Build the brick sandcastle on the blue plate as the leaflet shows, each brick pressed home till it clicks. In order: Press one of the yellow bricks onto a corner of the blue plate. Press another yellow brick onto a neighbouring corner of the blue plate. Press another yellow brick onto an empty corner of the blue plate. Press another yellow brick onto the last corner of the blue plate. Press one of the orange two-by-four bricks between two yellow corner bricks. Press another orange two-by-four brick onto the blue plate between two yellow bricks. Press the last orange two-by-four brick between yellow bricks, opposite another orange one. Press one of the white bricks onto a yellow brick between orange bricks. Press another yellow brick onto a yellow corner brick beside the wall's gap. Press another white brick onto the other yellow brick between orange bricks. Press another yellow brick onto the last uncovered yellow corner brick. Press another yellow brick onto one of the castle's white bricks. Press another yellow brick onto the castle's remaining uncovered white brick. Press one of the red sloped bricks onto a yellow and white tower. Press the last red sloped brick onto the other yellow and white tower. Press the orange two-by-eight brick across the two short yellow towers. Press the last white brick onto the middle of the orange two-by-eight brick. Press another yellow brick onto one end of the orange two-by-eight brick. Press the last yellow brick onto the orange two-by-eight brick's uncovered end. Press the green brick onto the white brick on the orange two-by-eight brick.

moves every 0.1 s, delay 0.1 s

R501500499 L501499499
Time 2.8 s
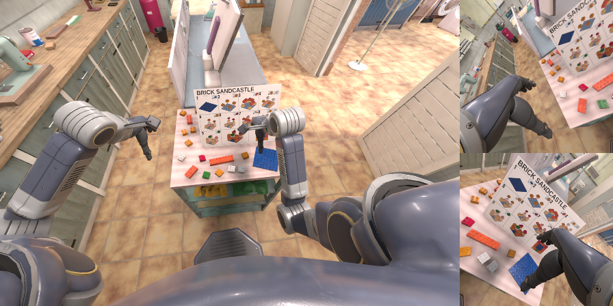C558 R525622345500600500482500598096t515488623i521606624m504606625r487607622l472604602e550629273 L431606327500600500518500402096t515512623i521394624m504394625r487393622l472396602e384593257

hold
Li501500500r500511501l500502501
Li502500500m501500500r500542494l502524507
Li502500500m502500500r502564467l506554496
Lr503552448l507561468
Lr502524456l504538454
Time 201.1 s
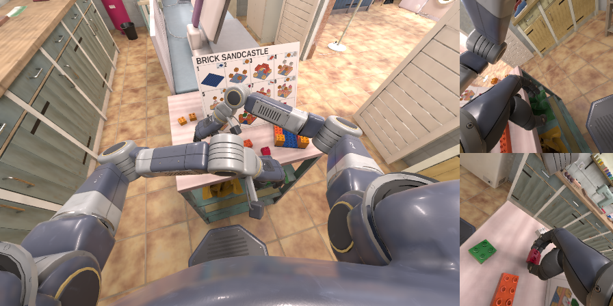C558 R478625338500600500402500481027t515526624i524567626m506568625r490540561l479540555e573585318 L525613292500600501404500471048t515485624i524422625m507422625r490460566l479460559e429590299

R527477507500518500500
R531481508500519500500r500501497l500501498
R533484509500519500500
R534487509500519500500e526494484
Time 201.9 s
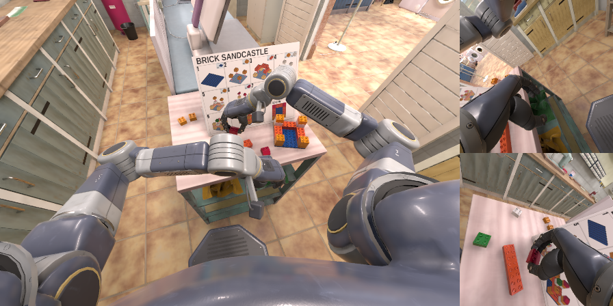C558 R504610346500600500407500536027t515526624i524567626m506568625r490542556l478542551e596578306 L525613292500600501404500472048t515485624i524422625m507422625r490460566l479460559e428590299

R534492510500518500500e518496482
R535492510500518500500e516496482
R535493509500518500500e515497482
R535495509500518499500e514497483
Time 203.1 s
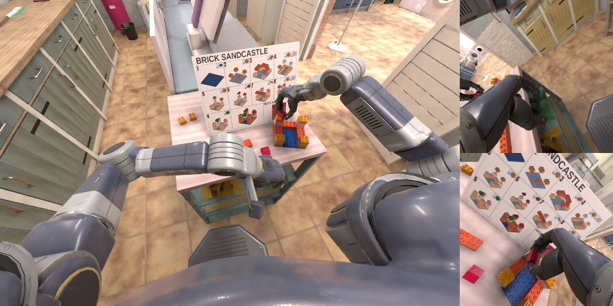C558 R551603361500600500466500594027t515526624i524567626m506568625r490543556l478542550e614575284 L525613292500600501404500472048t515485624i524422625m507422625r490460566l479460559e428590299

R535501509500519499500e505495492
R534502509501519499500e503497494
R533505509501518500500
R525510507500514500500
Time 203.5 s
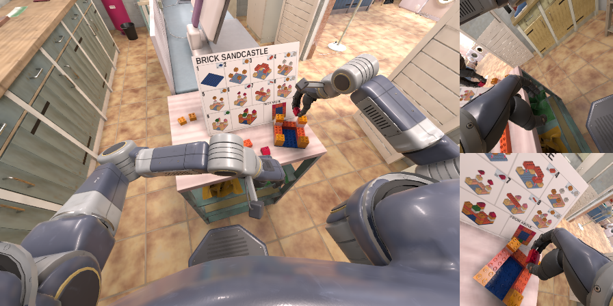C558 R566604366500600500493500600027t515526624i524567626m506568625r490543556l478542550e616574281 L525613292500600501404500472048t515485624i524422625m507422625r490460566l479460559e428590299

R516515504500511500500
R507514502500506499500
R502511500
hold
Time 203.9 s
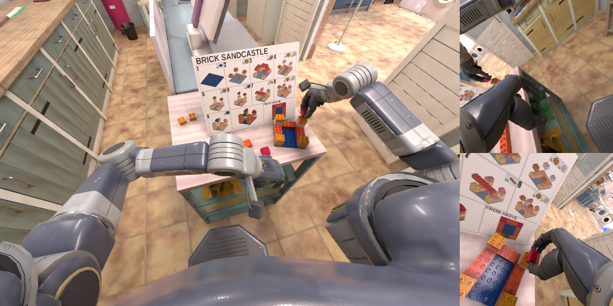C558 R574610368500600499510501599027t515526624i524567626m506568625r490543556l478542550e615577279 L525613292500600501404500471048t515485624i524422625m507422625r490460566l479460559e428590299

R499501498
hold
hold
R498501500t502517495i499490497m499493498l500500501
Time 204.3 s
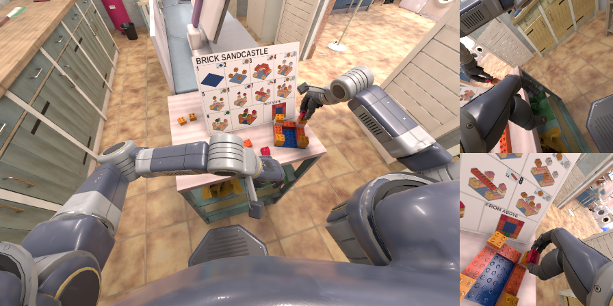C558 R574612368500600499510500600027t515526624i524567626m506568625r490543556l478542550e615578279 L525613292500600501404500472048t515485624i524422625m507422625r490460566l479460559e428590299

R498504500500501501500t503526491i498486495m499489496r500500501
R500505501t503528491i498485496m499488496
R502505501i498485496
R499502498r500500499
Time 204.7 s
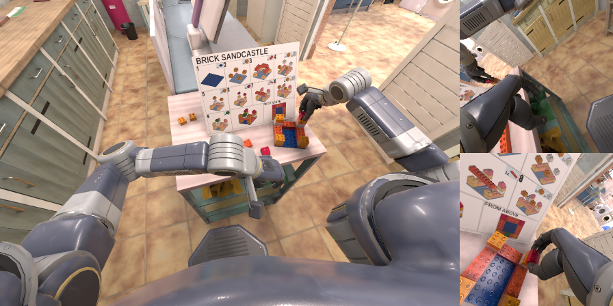C558 R575613369499600499511501599026t515526624i524567625m506568625r490543556l478542551e615579279 L525613292500600501404500472048t515485624i524422625m507422625r490460566l479460559e428590299

R497500496
R499501499 L499500499
R502502502e500497502
R502505502
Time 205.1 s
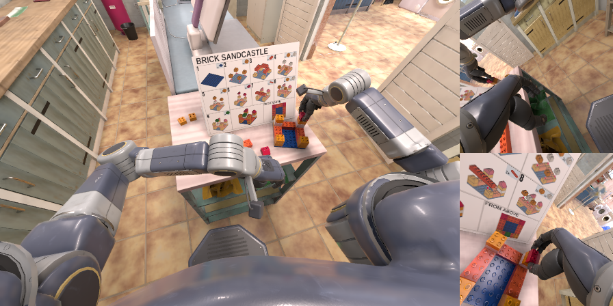C558 R574614369499600500511501599026t515526624i524567626m506568625r490543556l478542551e615580279 L525613292500600501404500471048t515485624i524422625m507422625r490460566l479460559e428590299

R500509499
R500512498
R499513497
hold
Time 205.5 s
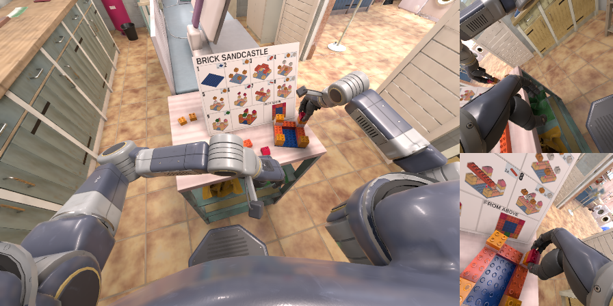C558 R575615370499600501511499599025t515526624i524567626m506567624r490543556l478542551e615580279 L525613292500600501404500472048t515485624i524422625m507422625r490460566l479460559e428591300

R500513498
hold
hold
R499506498499500500500t502521494i498489497m500491497
R498499499t501507498i499496499m500497499
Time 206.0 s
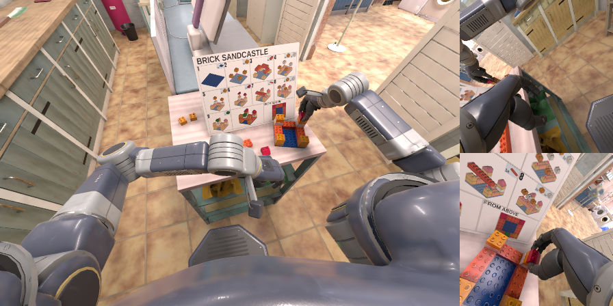C557 R575615370499600501511499599025t515527624i524567626m506567624r490543556l478542551e615580279 L525613293500600501404500472048t515485624i524422625m507422625r490460566l479460559e429591300

R498499499500500500500t500499500i500501500m500501500
R498499499t500498500i500502500m500502500
Rt500498500i500504500m500503500 L499499497500500500500
R498497498t500497500i500504500m500504500 L499499498
